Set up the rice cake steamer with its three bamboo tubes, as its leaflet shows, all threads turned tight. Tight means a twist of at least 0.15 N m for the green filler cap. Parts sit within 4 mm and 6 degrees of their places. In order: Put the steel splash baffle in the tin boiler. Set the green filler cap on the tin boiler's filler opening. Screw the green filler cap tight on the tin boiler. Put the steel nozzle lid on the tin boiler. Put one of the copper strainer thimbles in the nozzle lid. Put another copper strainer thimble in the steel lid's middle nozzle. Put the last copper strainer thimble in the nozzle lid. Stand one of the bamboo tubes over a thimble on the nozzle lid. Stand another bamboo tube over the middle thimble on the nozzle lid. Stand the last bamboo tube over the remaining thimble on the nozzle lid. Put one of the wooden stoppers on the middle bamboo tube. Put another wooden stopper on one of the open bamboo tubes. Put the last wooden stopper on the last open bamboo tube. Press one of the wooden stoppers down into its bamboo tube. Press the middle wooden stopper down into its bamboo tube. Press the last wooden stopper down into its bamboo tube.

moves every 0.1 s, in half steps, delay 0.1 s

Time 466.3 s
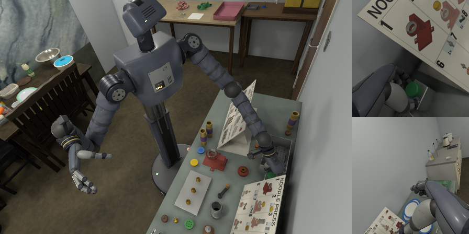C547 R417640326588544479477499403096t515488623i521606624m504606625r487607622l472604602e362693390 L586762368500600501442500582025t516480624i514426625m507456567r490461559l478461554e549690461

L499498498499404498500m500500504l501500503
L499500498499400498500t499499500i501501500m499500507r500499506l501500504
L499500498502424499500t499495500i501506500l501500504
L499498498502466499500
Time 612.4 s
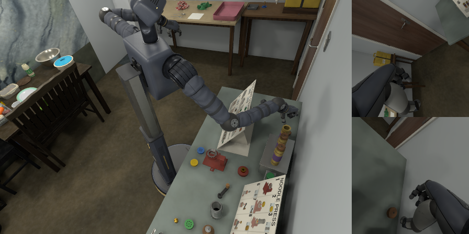C547 R635756450521595477574500567031t515515624i515578625m506544574r490540566l478539559e537696410 L472675610499591542400500498032t515485624i515421626m506457574r490459566l478461559e370614586

R518560475498490498500
R508544489498494498500
R502524498498496498500
R500506500500498498500
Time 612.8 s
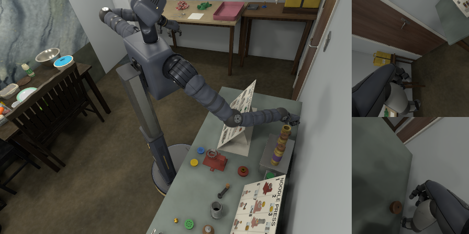C547 R638768446524594476569500572031t515515624i515578625m506544574r490540566l478539559e541694415 L472675610499591542400500498032t515485624i515421626m506457574r490459566l478461559e370614586

hold
hold
R498518500t500503500i500497500
R498534500t500505500i500495500m500500499
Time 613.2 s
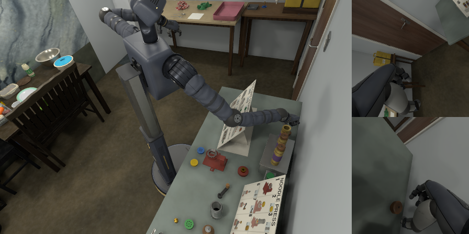C547 R638769446525594477569500573031t515515624i515578625m506544574r490540566l478539559e541694415 L472675610499591542400500498032t515485624i515421626m506457574r490459566l478461559e370614586

R500538500t500503500i500497500m500499500
R502532500t500504500i500496500
R498526500t500502500i500496500
R500518500t500504500i500494500m500501500
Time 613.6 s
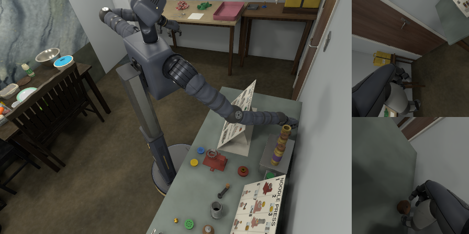C547 R638777446525594477569500573024t515520624i515574626m506543574r490540566l478539559e543694421 L472675610499591542400500498032t515485624i515421626m506457574r490459566l478461559e370614586

Rt500504500i500494500m500501500
Rt500504500i500494500
Rt500501500i500497499
Rt501505499i501493498m500500499r500500499l501501499
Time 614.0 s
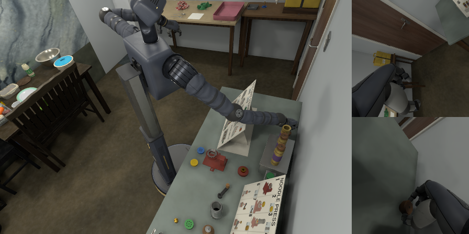C547 R638778446525594477569500573020t515522624i515569626m506544574r490540566l478539559e544693423 L472675610499591542400500498032t515485624i515421626m506457574r490459566l478461559e370614586

Rt501510498i502490497m500500497r500500497l501501497
Ri501491498
R500496500t500511498i501491498m500500497r500500497l501500497
R498472498m500500497r500500497l500500498
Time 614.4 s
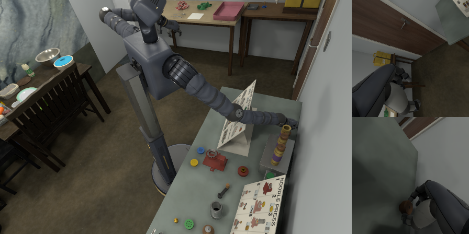C547 R638778446525594477569500573019t515522624i515568625m507544571r490540563l479540556e544693423 L472675610499591542400500498032t515485624i515421626m506457574r490459566l478461559e370614586

R493444497m500500497l500500498
R481420495m500500497r500500497l500500498
R469404493
R464398491t501510498m500500497r500501497l500501498
